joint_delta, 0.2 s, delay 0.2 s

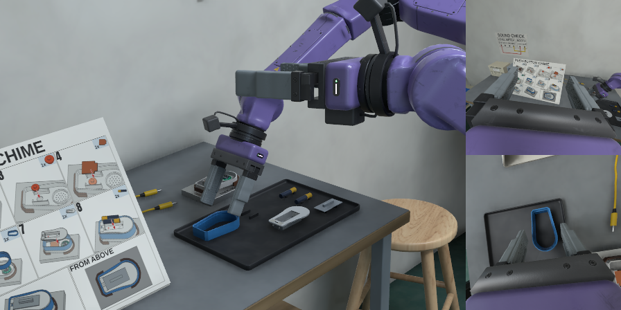R joints 106 33 50 88 107 34 -22, 617 -102 56, 33 43 -84, 80 -60 0, 65. L joints 133 111 77 137 77 40 -9, 472 325 426, 92 -39 -8, -40 -90 -17, 94. Torso joints 715. Base. Camera 375 1195 684, 15 -91 -37, -99 -15 -4

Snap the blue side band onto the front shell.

R491498504494502497494500 B500500500
